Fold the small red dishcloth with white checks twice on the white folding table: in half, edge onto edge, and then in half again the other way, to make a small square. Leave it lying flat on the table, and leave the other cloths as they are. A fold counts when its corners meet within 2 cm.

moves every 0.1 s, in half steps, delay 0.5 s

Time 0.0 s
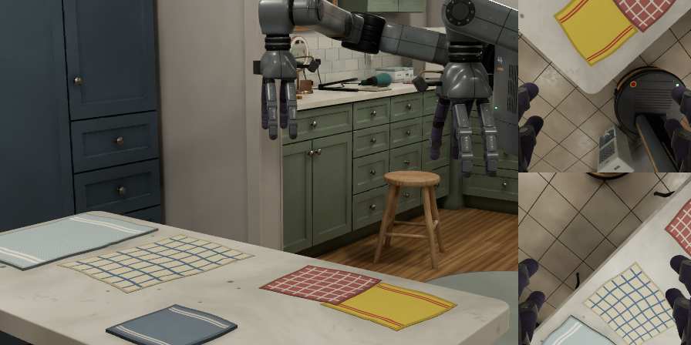C511 R510557696500600500508500400151t522413676i522587676m478587676r478413676e571506785 L590560597500600500492500600151t522588676i522412676m478412676r478588676e679533555

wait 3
L498500499
L498502499502498501500
L497502498
L497502498502496501500
L495502497503496499500
L495504497503496499500e496512500
L493506496503496499500
L491506495503494502500
L492506498504494500500e497510501
L492506498504494500500e497514501
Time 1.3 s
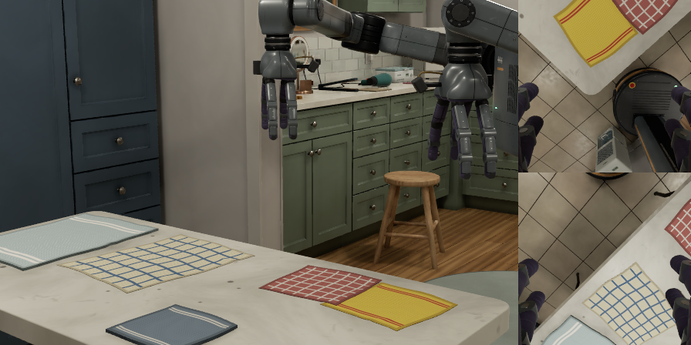C511 R510557696500600500508500400151t522413676i522587676m478587676r478413676e571506785 L589561597500600501491499600151t522588676i522412676m478412676r478588676e680533555

L489506496504494500500e500512500
L490508494506492501500e496512502
L487510495506492501500e495514501
L487510495506492501500e496516502
L486510496506492501500e496514502
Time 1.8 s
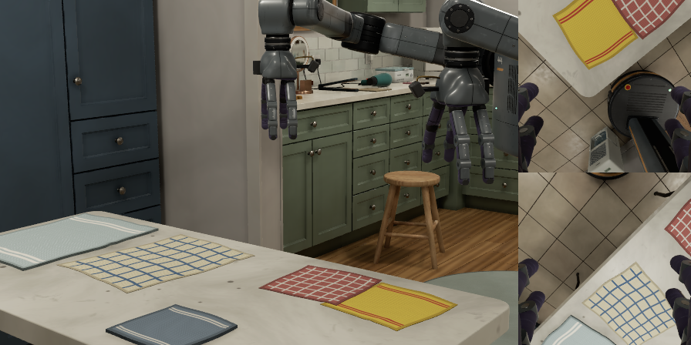C511 R510557696500600500508500400151t522413676i522587676m478587676r478413676e571506785 L587562596500600504486496599151t522588676i522412676m478412676r478588676e679535555

L486512496506492501500e492510502
L483512497507492500500e493514500
L481512496507490500500e490516501
L481514496506490501500e489516503
L482516499507492500500e489520503
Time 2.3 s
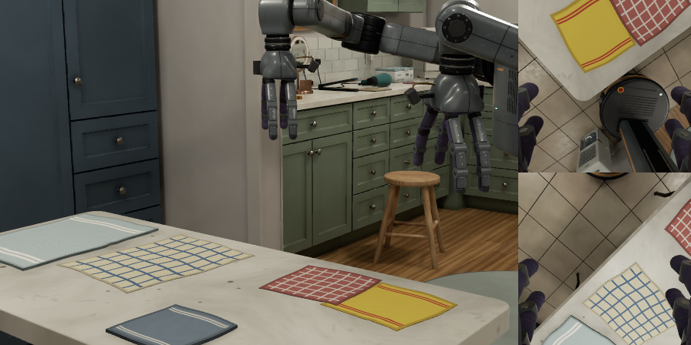C511 R510557696500600500508500400151t522413676i522587676m478587676r478413676e571506785 L584565594499600510479490597151t522588676i522412676m478412676r478588676e678539555

L479516500507490500500e489520503
L477516500507490500500e487518502
L477518500507492500500e485518503
L477518503507492500500e485516503
L476518505507490500500e484518504
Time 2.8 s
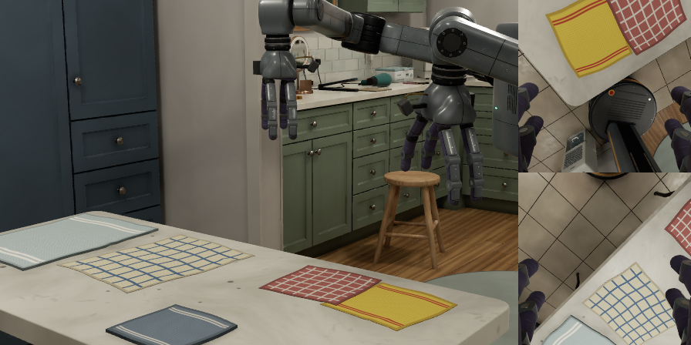C511 R510558696500600500508500400151t522413676i522587676m478587676r478413676e571506785 L579568594498599516470484594151t522588676i522412676m478412676r478588676e675543555

L474518506507490500500e479518504
L474518506507492500500e479518504
L473520507505492499500e479518504
L472520509505492499500e476516505
L471518511505492499500e475514504
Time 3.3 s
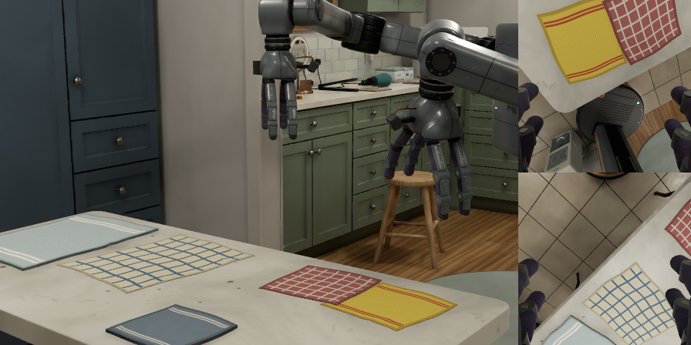C511 R510558696500600500508500400151t522413676i522587676m478587676r478413676e571506785 L573573594497597523462478590151t522588676i522412676m478412676r478588676e671547556

L471518511505492499500e474518506
L470520513505494499500e474516506
L469520514504494498500e472510505
L469518514504492498500e472508505
L469518514504492498500
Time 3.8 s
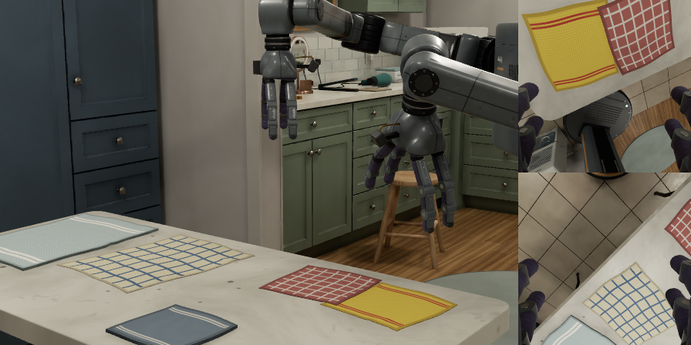C511 R510557696500600500508500400151t522413676i522587676m478587676r478413676e571506785 L565578596497596529454473585151t522588676i522412676m478412676r478588676e665551557

L469518514502494497500
L468518516501494498500e470502504
L468516516501494498500e473498503
L470516515499494497500e470496504
L470516515499494497500e470496504
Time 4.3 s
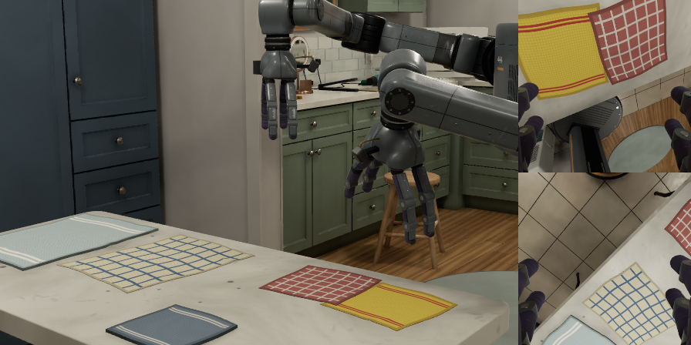C511 R510557696500600500508500400151t522413676i522587676m478587676r478413676e571506785 L557584600498594533448471580151t522588676i522412676m478412676r478588676e657554558

L470516515499494497500e470494504
L470514513498496499500e470492504
L471512511497496498500e470490504
L472512512497494498500e470488504
L472510512497494498500e475490504
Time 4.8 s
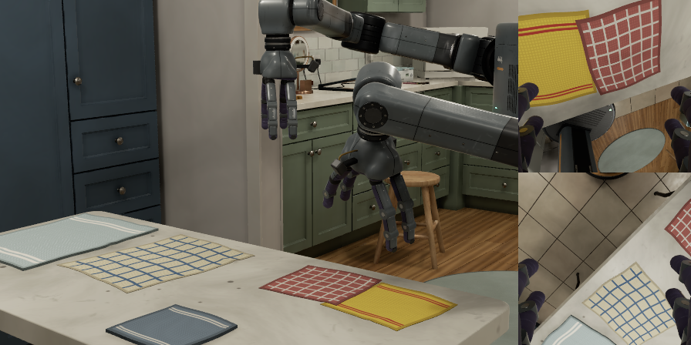C511 R510557696500600500508500400151t522413676i522587676m478587676r478413676e571506785 L548589604500594534442472577151t522588676i522412676m478412676r478588676e648555559

L474510508495494497500e472486505
L474510506494494499500e473482503
L475508504494496499500e476482502
L476506502494496499500e475484504
L475506499491494499500e479486504
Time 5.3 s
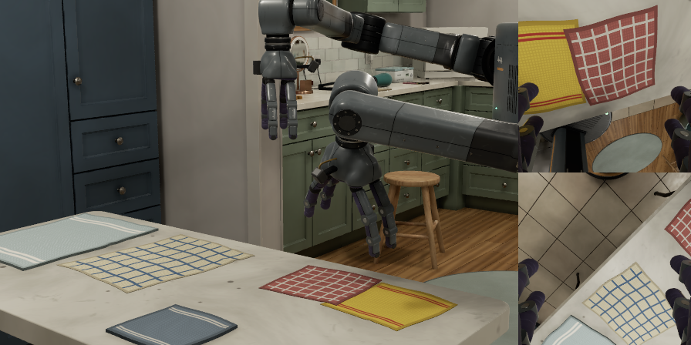C511 R510557696500600500508500400151t522413676i522587676m478587676r478413676e571506785 L540593607501595532437476574151t522588676i522412676m478412676r478588676e639553561

L478506499491494499500e480480502
L479504497493494500500e480480502
L480502495493494500500e482482503
L481504493491494499500e482482503
L482502492491496499500e482480503
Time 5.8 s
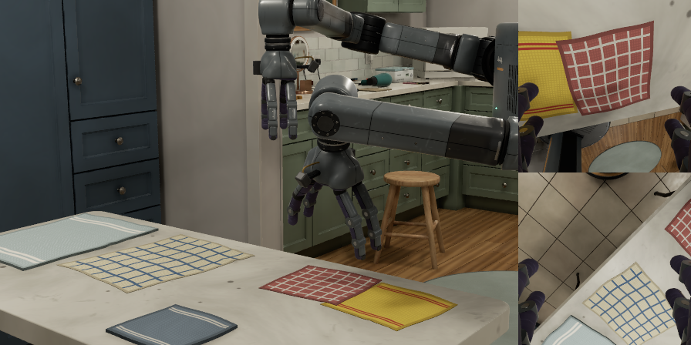C511 R510558696500600500508500400151t522413676i522587676m478587676r478413676e571506785 L532596608503596527433482572151t522588676i522412676m478412676r478588676e631549562

L483500490491496499500e485480503
L481498489493494500500e485478503
L484500488493494500500e486484504
L486498488493494500500e489484503
L486498488492496502500e490480501
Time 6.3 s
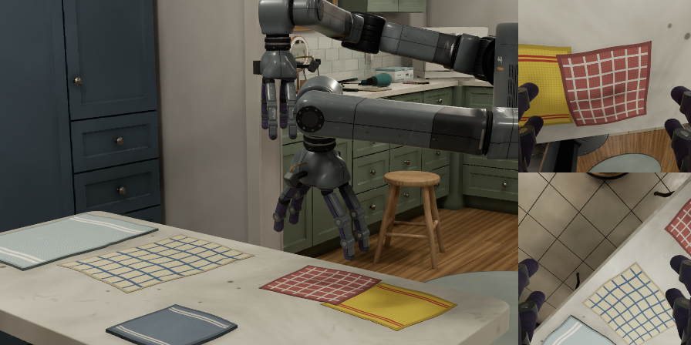C511 R510558696500600500508500400151t522413676i522587676m478587676r478413676e571506785 L526597607502598519429488570151t522588676i522412676m478412676r478588676e625544563

L486496488492496502500e490480501
L487496486493494500500e489484503
L489496487493496500500e495486501
L491498488493496500500e495486501
L491498488495496501500e495488501
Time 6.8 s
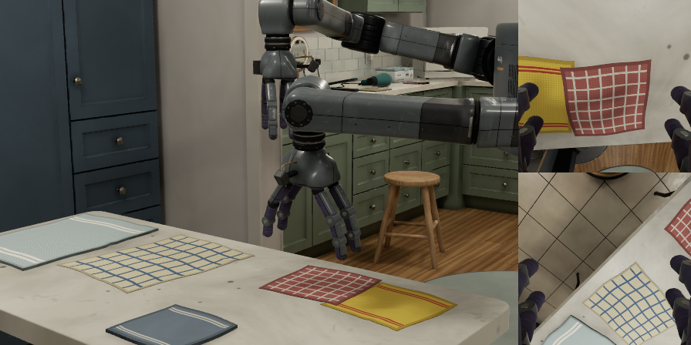C511 R510557696500600500508500400151t522413676i522587676m478587676r478413676e571506785 L522597604502599512426494566151t522588676i522412676m478412676r478588676e621539564

L491496488495496501500e497490501
L494496490e495488501
L495496493497498501500
L495496493497498501500
L497498494497498501500
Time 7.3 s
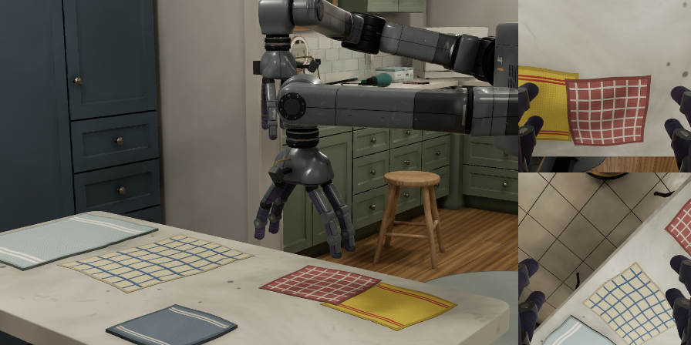C511 R510558696500600500508500400151t522413676i522587676m478587676r478413676e571506785 L518597600501600505423498564151t522588676i522412676m478412676r478588676e619534565

L498498496
L498498499498500499500
hold
L500500500
hold
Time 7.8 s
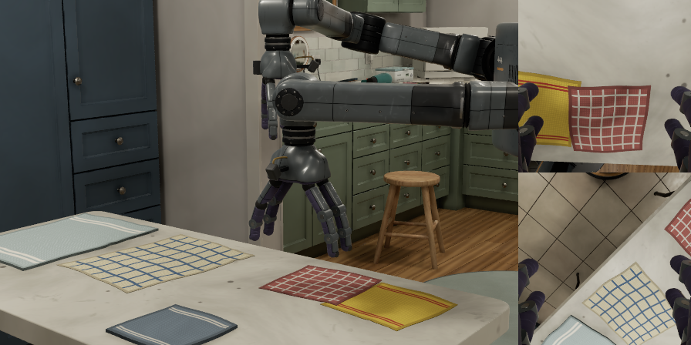C511 R510557696500600500508500400151t522413676i522587676m478587676r478413676e571506785 L516596597500600501421499561151t522588676i522412676m478412676r478588676e618532565

hold
R511510488500492500500t500507500i500493500m500493500r500507500 L500504500t500492500i500508500m500508500r500492500
R523522476500484500500t500512500i500488500m500488500r500512500 L499508502t500488500i500512500m500512500r500488500
R533532463500482500500t500511500i500489500m500489500r500511500 L498512503t500489500i500512500m500512500r500488500
R539538456500482500500t500509499i500489499m500489499r500511499 L496516502t500492500i500511500m500511500r500489500
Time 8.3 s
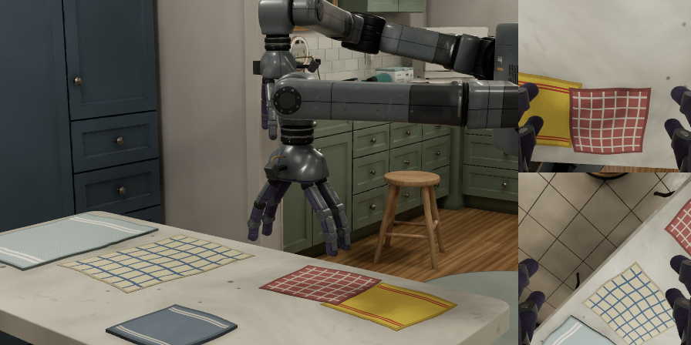C511 R510558696500600500508500400151t522413676i522587676m478587676r478413676e571506785 L516596596500600500421500561151t522588676i522412676m478412676r478588676e617532565

R542542451500482500500t500506500i500489500m500489500r500511500 L496516502t500494500i500511500m500511500r500489500
R542544451500482500500t500505500i500489500m500489500r500511500e491514479 L498516503t500495500i500511500m500511500r500489500
R541544452500482500500t500506500i500488500m500488500r500512500e493510480 L498516503t500494500i500511500m500511500r500489500
R541544452498482499500t500507500i500489500m500489500r500511500e492512477 L498518503t500493500i500511500m500511500r500489500
R540546451498482499500t500508500i500489500m500489500r500511500 L498518503t500492500i500511500m500511500r500489500
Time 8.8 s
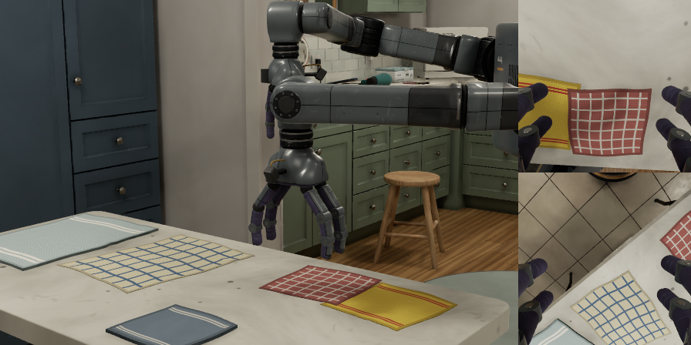C511 R516563690500600500519500402132t522424676i522575676m478575676r478425676e570508783 L515598596501600500421500561132t522576676i522425676m478425676r478575676e617532566

R538546450500482500500t500508500i500488500m500488500r500512500 L498518503t500492500i500511500m500511500r500489500
R536544449500482500500t500509500i500488500m500488500r500512500 L498516503t500491500i500512500m500512500r500488500
R536546449500482500500t500509500i500488500m500488500r500512500 L499516502t500491500i500512500m500512500r500488500
R535548451499484502500t500509500i500488500m500488500r500512500 L499516502t500491500i500512500m500512500r500488500
R532548452497484501500t500509500i500488500m500488500r500512500e495514465 L501516503t500491500i500512500m500512500r500488500
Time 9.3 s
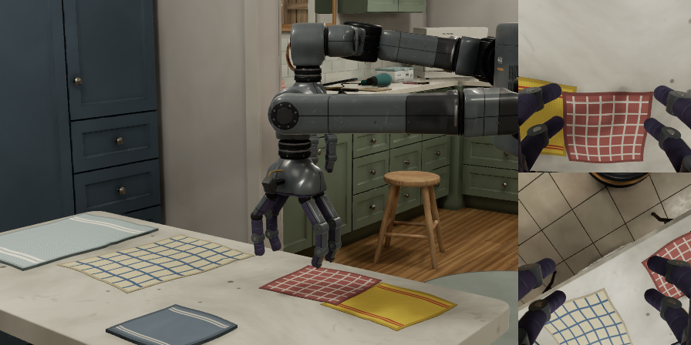C511 R527575676500600500536500407105t522435676i522558676m478558676r478442676e568511777 L515603597501600500421500561105t522566676i522441676m478441676r478559676e616534566

R531550451498482499500t500511500i500488500m500488500r500512500 L501516503t500489500i500512500m500512500r500488500e500498500
R529550450500482500500t500512500i500489500m500489500r500511500 L499518502t500488500i500511500m500511500r500489500
R527550449500482500500t500512500i500494500m500494500r500505500 L499516502t500488500i500506500m500506500r500494500
R522554450498482499500t500512500i500496500m500496500r500504500 L501518503t500488500i500505500m500505500r500495500
R515554451497482501500t500501500 L501518503t500499499r500498499
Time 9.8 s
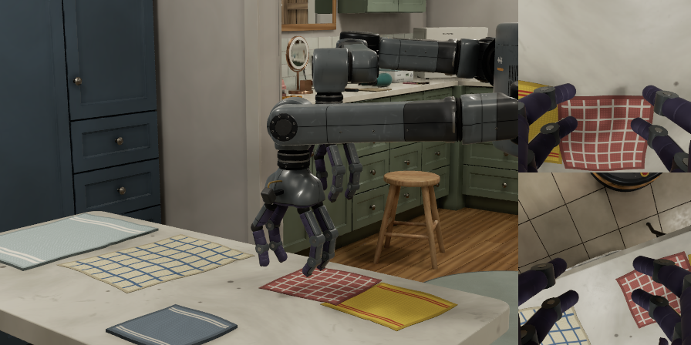C511 R537589662500600500551500414074t522448676i522541676m478541676r478459676e565517767 L514608598500600500421500561075t522552676i522458676m478458676r478542676e615535567

R510556450499482502500t500506498i500488497m500488497r500513497 L501518503t500493498i500513497m500513497r500487497
R504552456499482502500t500504500i500499500m500499500r500501500 L502514501t500496500i500501500m500501500r500499500
R499546462499482502500t500505500 L500512500t500496500i500498500
R493534473497482501500t500503501 L502510501t500497501m500494501
R493522484498484499500 L501506503
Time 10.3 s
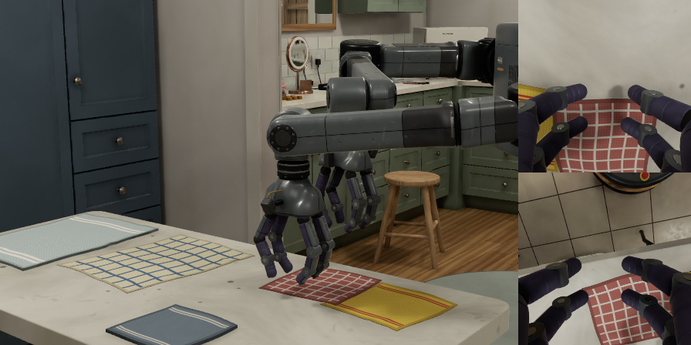C511 R544603648501600500566500425045t522466676i522530676m478530676r478470676e565523755 L514612598500600500421500561045t522534676i522470676m478470676r478530676e615536567

R496508495500490500500
R500502500i500501500m500501500 Lr500501500
hold
hold
R500510500 L502512501
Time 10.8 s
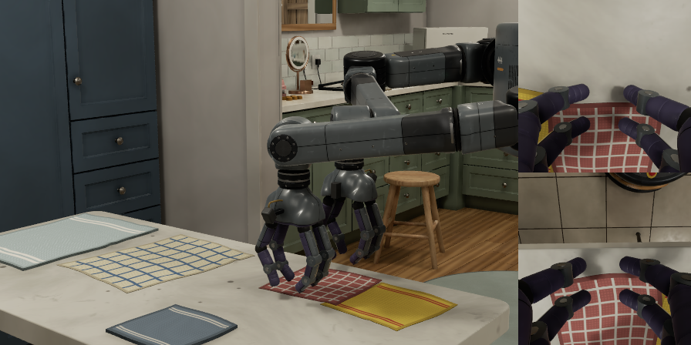C511 R544616637500600500578500437038t522470676i522527676m478527676r478472676e566530742 L514616599500600500421500561039t522530676i522472676m478472676r478528676e614537568

R501520503 L502522504
R502522501 L502522504
R502518501e501502498 L502516501
R502514501 L500514500
R501512503 L500512500
